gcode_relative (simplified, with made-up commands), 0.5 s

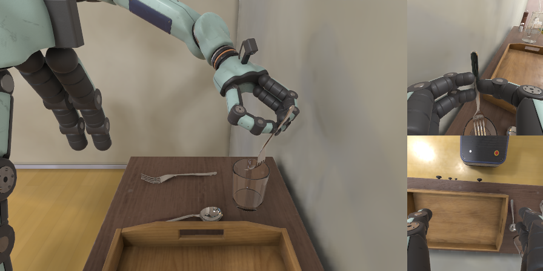R 528 -65 266, 0 0 -100, 0 100 0, 152, tips 0 -92 177, 15 90 178, -15 90 178. L 808 161 210, 45 -77 -46, -86 -51 1, 1, tips 0 14 159, 15 -10 160, -15 -9 160. Camera 664 -271 423, 2 88 -47, 100 -1 1

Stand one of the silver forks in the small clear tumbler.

T2 G91 G1 X-5.1 Y8.3 Z-56.8 A-0.1 B-0.5 C0.0 S0.0
